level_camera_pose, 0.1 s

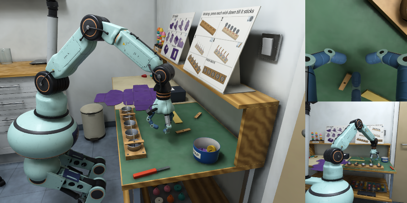R 41 450 783, -1 100 0, -32 0 95, 38, tips 0 -27 132, 23 13 133, -23 13 132. Base. Camera 503, 0 38 93, 100 1 0
R510613446499600500468500595038t500500500i500500500m500500500 B500500500

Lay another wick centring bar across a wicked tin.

R523617454500600501464499593038m500501500
